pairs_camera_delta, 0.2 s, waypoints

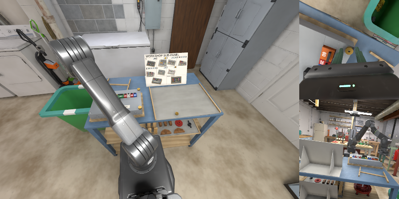R -444 -63 832, 0 67 74, -60 -59 54, 38. Camera 667, 0 -67 -74

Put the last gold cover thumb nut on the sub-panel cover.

position x=+0 y=-8 z=-7
